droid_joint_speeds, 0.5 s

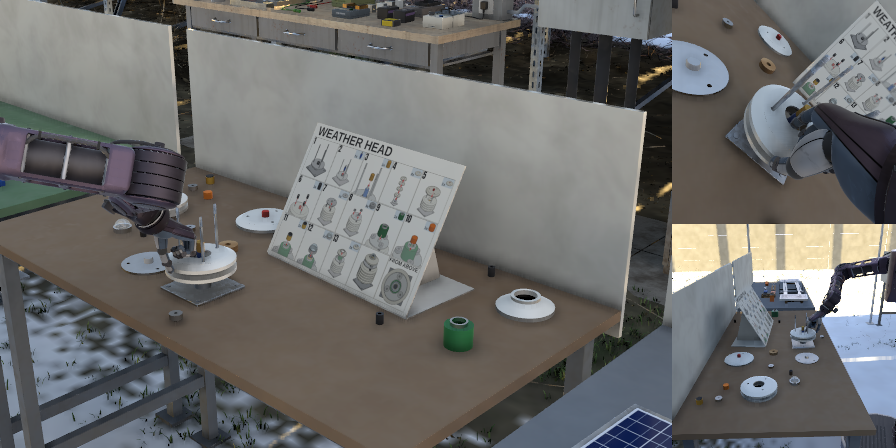R joints 79 26 -113 112 29 -60 88, 451 21 72, -2 2 -100, 92 39 -1, 18, tips 13 31 104, 13 88 103, 5 36 62, -9 34 56, -18 33 50. Torso joints 760. Base. Camera 26 -1585 791, 40 84 -36, 90 -44 -1

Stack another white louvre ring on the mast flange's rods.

[0.00, 0.00, 0.00, 0.00, 0.00, 0.00, 0.00, 0.61, -0.003, -0.022, 0.000, 0.000, -0.002, -0.002, 0.000, 0.000, 0.000, 0.000, 0.000, 0.000, 0.000, 0.000, 0.000, 0.000, 0.000, 0.000, 0.000]
